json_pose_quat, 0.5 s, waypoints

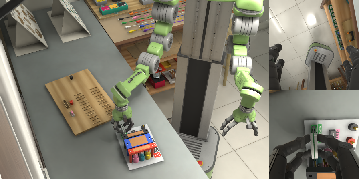R 580 -264 85, 0 0 -100, -59 80 0, 7, tips 18 -12 145, 18 11 146, -18 12 145, -18 -11 146. L 491 274 160, 0 0 -100, 31 -95 0, 126, tips 18 74 147, 18 -74 147, -18 -74 147, -18 74 147. Base. Camera 1603 145 1415, -68 -23 -70, -31 95 -1
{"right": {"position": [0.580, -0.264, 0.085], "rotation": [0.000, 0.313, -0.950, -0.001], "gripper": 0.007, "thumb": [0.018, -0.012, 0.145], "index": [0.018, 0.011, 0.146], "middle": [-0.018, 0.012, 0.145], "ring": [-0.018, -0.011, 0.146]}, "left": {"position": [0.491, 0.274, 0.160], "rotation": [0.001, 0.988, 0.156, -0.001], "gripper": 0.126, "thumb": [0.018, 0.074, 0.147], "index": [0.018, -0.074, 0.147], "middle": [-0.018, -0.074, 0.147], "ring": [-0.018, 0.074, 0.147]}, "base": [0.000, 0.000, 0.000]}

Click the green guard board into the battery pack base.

{"right": {"position": [0.579, -0.266, 0.079], "rotation": [0.001, 0.305, -0.952, -0.001], "gripper": 0.000, "thumb": [0.018, 0.012, 0.132], "index": [0.018, -0.025, 0.123], "middle": [-0.018, -0.023, 0.124], "ring": [-0.018, 0.024, 0.123]}, "left": {"rotation": [0.000, 0.988, 0.156, -0.001]}}
